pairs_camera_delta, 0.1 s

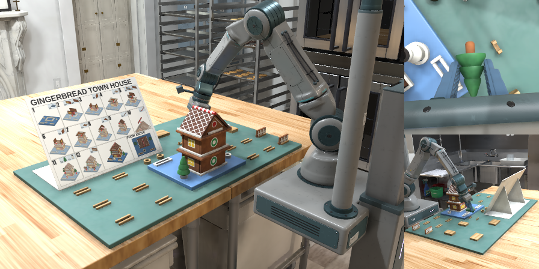R -45 -15 1543, -31 91 26, -28 -35 89, 33. Base. Camera 1547, 0 -93 -37

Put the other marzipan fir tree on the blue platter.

position x=+30 y=-3 z=+5 rotation rx=+1.6 ry=+21.2 rz=-4.5 grip=-2 | base forward=+0 left=+0 turn_left=+0.0
